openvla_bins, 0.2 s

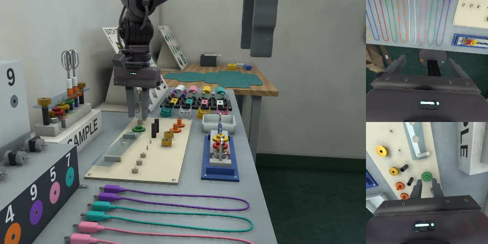R -118 -24 852, -2 96 29, -97 -9 24, 26. L 84 -94 382, -2 96 29, 9 -29 95, 110. Base. Camera 1082, 2 -96 -29

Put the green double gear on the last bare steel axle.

127 133 130 128 129 129 61 128 128 128 128 128 128 255 128 128 128
